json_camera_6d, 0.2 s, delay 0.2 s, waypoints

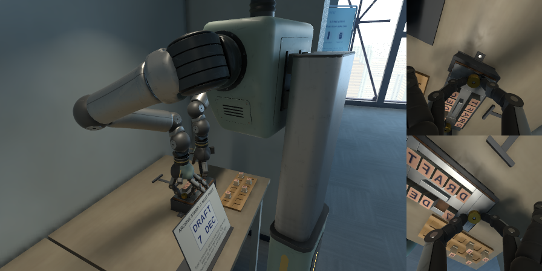R -2 181 1058, 3 93 37, -26 -35 90, 23, tips 0 -21 145, 23 103 129, 0 19 147, -23 103 129. L -79 239 922, 3 93 37, -100 -1 9, 23, tips 0 20 145, 23 -103 129, 0 -20 147, -23 -102 129. Base. Camera 1423, -3 -93 -37
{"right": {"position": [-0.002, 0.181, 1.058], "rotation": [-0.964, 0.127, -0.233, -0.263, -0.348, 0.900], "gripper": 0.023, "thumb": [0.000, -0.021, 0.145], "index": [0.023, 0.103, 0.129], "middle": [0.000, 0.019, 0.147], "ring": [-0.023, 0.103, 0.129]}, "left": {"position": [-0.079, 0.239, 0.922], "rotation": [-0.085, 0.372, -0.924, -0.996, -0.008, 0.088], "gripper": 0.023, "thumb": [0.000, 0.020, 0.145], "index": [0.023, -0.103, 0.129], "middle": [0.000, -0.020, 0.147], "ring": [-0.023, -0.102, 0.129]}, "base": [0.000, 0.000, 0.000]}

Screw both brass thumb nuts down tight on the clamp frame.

{"right": {"position": [-0.002, 0.180, 1.060], "rotation": [-0.867, -0.160, 0.472, 0.497, -0.336, 0.800], "gripper": 0.006, "thumb": [0.000, -0.010, 0.141], "index": [0.023, 0.093, 0.137], "middle": [0.000, 0.002, 0.140], "ring": [-0.023, 0.093, 0.137]}, "left": {"position": [-0.080, 0.239, 0.922], "rotation": [-0.796, 0.244, -0.555, -0.605, -0.282, 0.744], "gripper": 0.006, "thumb": [0.000, 0.010, 0.141], "index": [0.023, -0.093, 0.137], "middle": [0.000, -0.003, 0.140], "ring": [-0.023, -0.093, 0.137]}, "base": [0.000, 0.000, 0.000]}
